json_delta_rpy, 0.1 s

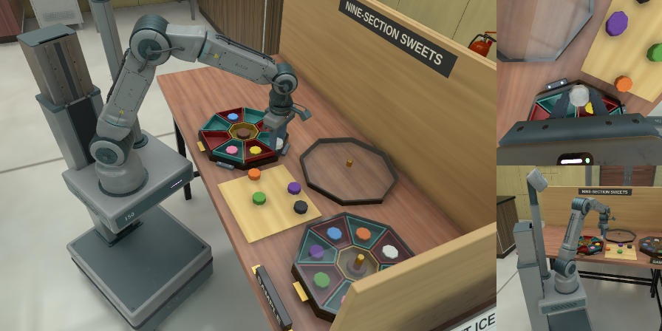R 435 352 80, 0 1 -100, 9 -100 -1, 39. Base. Camera 914 -368 790, -46 56 -69, 75 66 3

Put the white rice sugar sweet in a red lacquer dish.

{"arm": {"position": {"x": -17.9, "y": 16.4, "z": -0.1}, "rotation": {"roll": -0.1, "pitch": -0.1, "yaw": -4.2}, "grip": 0.35}}
